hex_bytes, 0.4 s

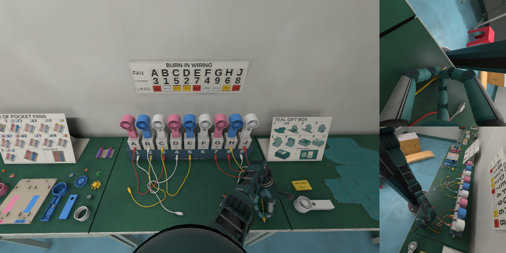R 344 791 199, -6 72 -69, -90 -34 -28, 1, tips 0 -13 150, 0 0 143, -11 7 150. Base. Head 0 46. Camera 816, 0 72 70, 100 0 0

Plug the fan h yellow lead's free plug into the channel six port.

8A585C734800800800FEB8007EE81382E8188347E9805811800800800800800
